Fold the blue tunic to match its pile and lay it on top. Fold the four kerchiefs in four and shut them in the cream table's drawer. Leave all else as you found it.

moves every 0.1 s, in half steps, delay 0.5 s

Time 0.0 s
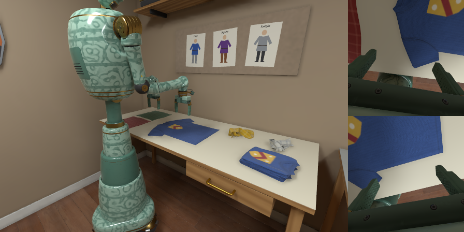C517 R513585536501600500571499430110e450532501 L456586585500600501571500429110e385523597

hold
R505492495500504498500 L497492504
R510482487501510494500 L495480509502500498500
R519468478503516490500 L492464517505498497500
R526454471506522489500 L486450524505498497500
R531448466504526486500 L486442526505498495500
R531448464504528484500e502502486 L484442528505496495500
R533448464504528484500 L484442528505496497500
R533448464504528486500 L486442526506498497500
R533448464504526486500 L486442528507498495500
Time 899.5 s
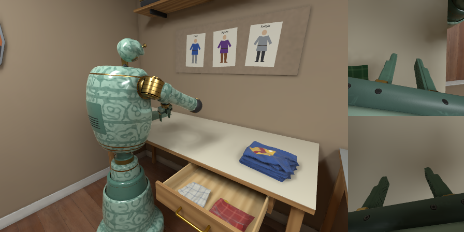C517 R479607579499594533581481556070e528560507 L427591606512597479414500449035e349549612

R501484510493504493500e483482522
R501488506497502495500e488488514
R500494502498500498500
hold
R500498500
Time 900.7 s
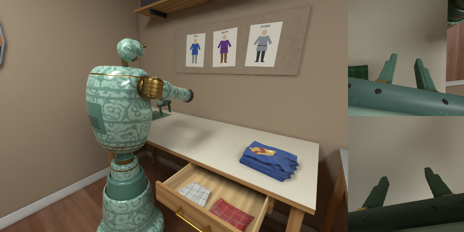C517 R481599587516597518581477553070e518550522 L427591606512597479414500449035e349549612

B500538501
B500543501
B500546501
B500549501
B500551501
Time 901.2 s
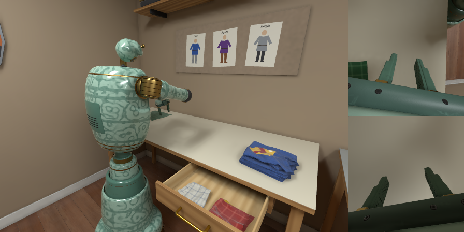C517 R475599592515597518581477554070e511550528 L421591611512597479414500449035e341549618

B499549501
B499547501
B500543501
B500537501
B500531501
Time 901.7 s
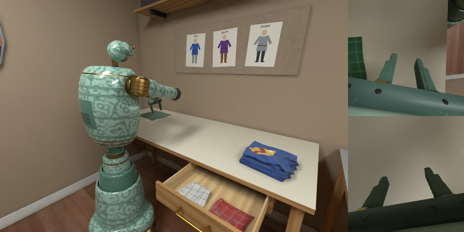C517 R458599607515597518581477554070e496550542 L404591626512597479414500449035e326549632

B500523501
B500515500
hold
hold
hold
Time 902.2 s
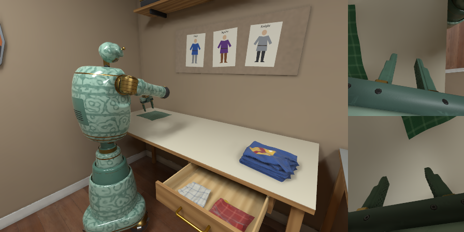C517 R437599625516597518581477554070e475550561 L383591643513597479414500448035e304549650

hold
hold
hold
hold
R501506506500498500494 L509508511504496499500
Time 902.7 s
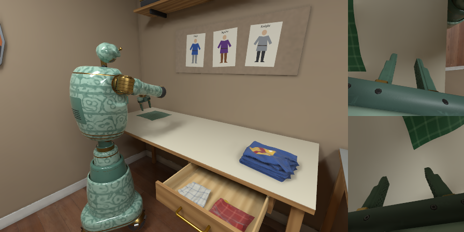C517 R434599628515597518581477554070e472550563 L380591646512597479414500448035e301549652

R502514516500496498481 L518520529510492497493
R504522527501494496500 L530530545514488498500
R505526535503494496488 L537538556519486497490
R507528537503494496500 L540542560523484495500
R505528537503492494487 L540540562523484495494
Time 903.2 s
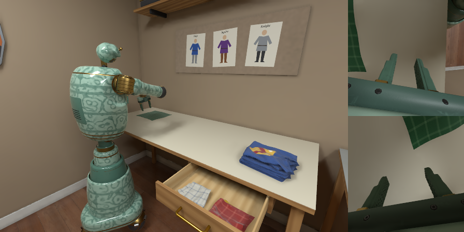C517 R434599628515597518581477554070e472550563 L380591646512597479414500448035e301549652

R507528537503492494500 L540540562523484495500
R507528537503492496488 L542540562523482495495
R505530537503492496500 L542542562525482495500
R505530537503492496494 L538542560523484495497
R505536535503492494500 L533548551519488495500
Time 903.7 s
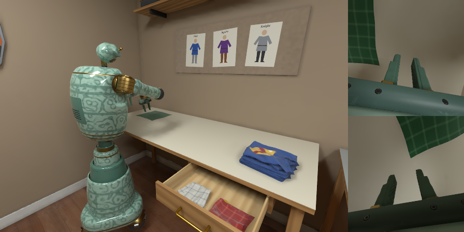C517 R435606637518596520577474559027e465555566 L389601661517598497422512439017e309557653

R506546531503492494500 L530556545513490494500
R508552527503492494500 L527564538509492495500
R509554525503492494493 L524566532505494495492
R505546519503494496500 L517556523
R502534514502494498500 L512540516503498496500
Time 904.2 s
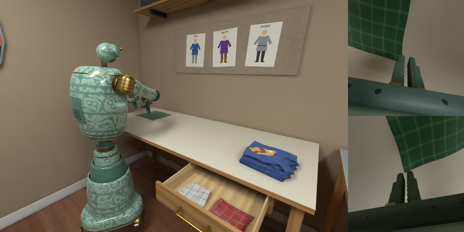C517 R437615647520596522571471564007e456558570 L400612678520596519433527431008e319565652

R503516506 L505520509
hold
R500498500
hold
hold
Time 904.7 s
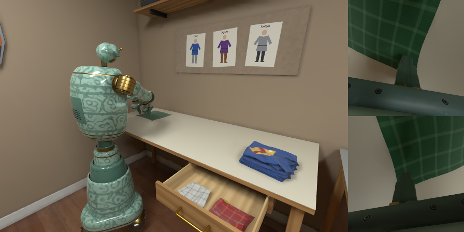C517 R439629654522594524566467568000e445562572 L406628687522594525437533429000e326573648

hold
R500500498 L500500498
hold
L500502500
R500502500
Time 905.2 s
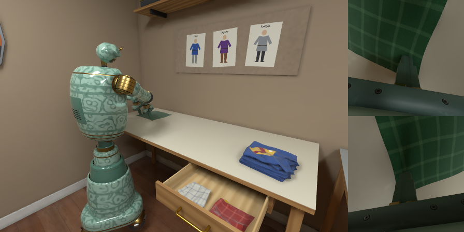C517 R439630654522594525565466569000e445562573 L407630687523594525438534429000e326573648

hold
L500500498
R498500498 L500502498
hold
R499502496 L499500496
R497502492 L495500491
R494500485 L492502485
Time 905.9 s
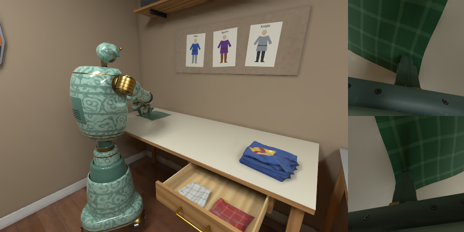C517 R439631655522594525565466569000e445562573 L407631687523594525438534429000e326573648

R489500478 L489502478
R486502472 L486500472
R483502465 L483500465
R482502459 L480500459
R478502453 L478502453
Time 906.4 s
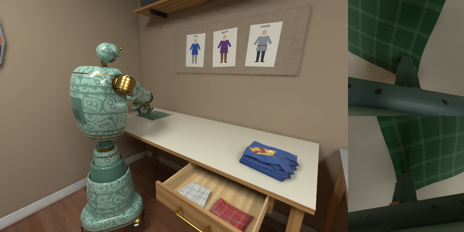C517 R439631653522594525565466568000e447563571 L406631686523594525438534429000e325574648

R477502448 L477502448
R475500446 L474500444
R474500444 L472500442
R472502442 L472502440
R472502442 L472502440500500502500
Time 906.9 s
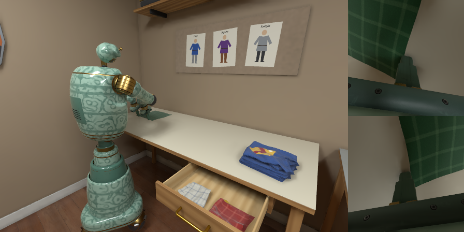C517 R434632644522594526565466568000e455567566 L402632677523594526438534429000e318574646

R472502442 L470502441
R472502442 L472502442
R474502444 L472502442
R475502446 L476504444
R477502450 L477502450
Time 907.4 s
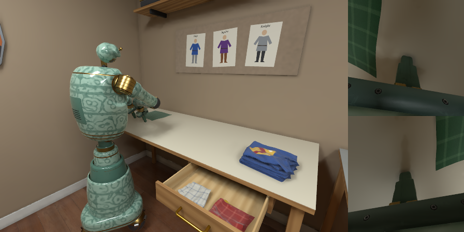C517 R428632630522594526564466568000e460571560 L395632663523594526438535429000e310574644

R480500455 L476502452
R483500461 L480500459
R486500470 L485500466
R487500476 L489500474
R492500483 L492500485
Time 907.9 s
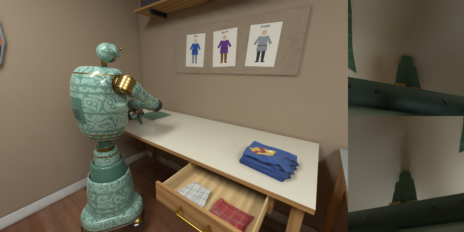C517 R420632614522594526564465568000e464575554 L387632646523594527438535430000e302574640

R495500489 L495500491
L497500495
R498502498 L498502498
hold
hold
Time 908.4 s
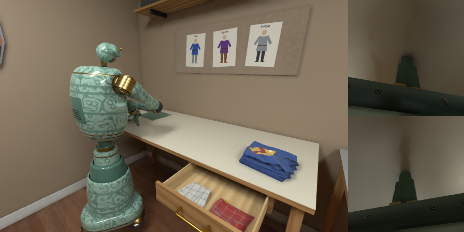C517 R416632606522594526565466568000e465576553 L383632637523594526438535429000e300574639

R505492511497500504500 L505490509495502503500
R511480524493500505500 L511480522493502505500
R520476541493500507500 L520476541493500505500
R526478556493500507500 L526478556493500505500
R529484565 L531484565495500505500
R531492569498500502500 L535492570
